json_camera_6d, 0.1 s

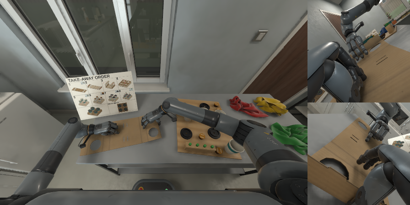R -17 155 704, -14 68 72, -97 6 -24, 92, tips 17 -10 122, 28 99 125, 6 99 125, -17 99 121. L -244 196 684, 63 40 67, -74 56 37, 0, tips 23 -44 81, 23 -47 124, 6 -44 75, -13 -40 67. Base. Head 0 49. Camera 654, 0 -66 -75
{"right": {"position": [-0.017, 0.155, 0.704], "rotation": [0.205, 0.729, -0.654, -0.969, 0.056, -0.241], "gripper": 0.092, "thumb": [0.017, -0.010, 0.122], "index": [0.028, 0.099, 0.125], "middle": [0.006, 0.099, 0.125], "ring": [-0.017, 0.099, 0.121]}, "left": {"position": [-0.244, 0.196, 0.684], "rotation": [0.229, 0.726, -0.648, -0.743, 0.561, 0.366], "gripper": 0.000, "thumb": [0.023, -0.044, 0.081], "index": [0.023, -0.047, 0.124], "middle": [0.006, -0.044, 0.075], "ring": [-0.013, -0.040, 0.067]}, "base": [0.000, 0.000, 0.000], "head": [0.001, 0.849]}

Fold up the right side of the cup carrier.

{"right": {"position": [-0.022, 0.158, 0.708], "rotation": [0.204, 0.730, -0.652, -0.979, 0.164, -0.123], "gripper": 0.079, "thumb": [0.017, -0.004, 0.124], "index": [0.028, 0.099, 0.125], "middle": [0.006, 0.099, 0.125], "ring": [-0.017, 0.099, 0.121]}, "left": {"position": [-0.245, 0.205, 0.693], "rotation": [0.231, 0.723, -0.651, -0.748, 0.560, 0.356], "gripper": 0.000, "thumb": [0.023, -0.045, 0.081], "index": [0.022, -0.034, 0.118], "middle": [0.006, -0.044, 0.075], "ring": [-0.013, -0.040, 0.067]}, "base": [0.000, 0.000, 0.000], "head": [-0.001, 0.850]}
